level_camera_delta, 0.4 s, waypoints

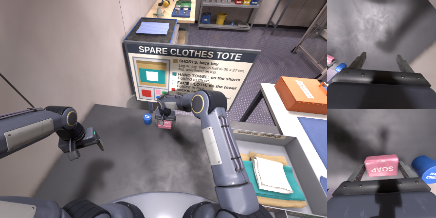R 13 766 546, 1 100 9, -99 0 15, 98. L -300 555 256, 0 100 0, -94 0 -34, 89. Base. Head 0 49. Camera 785, 0 75 66, 100 0 0

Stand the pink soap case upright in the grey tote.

R499500500500500500492 L500500500 B500500500 E500499
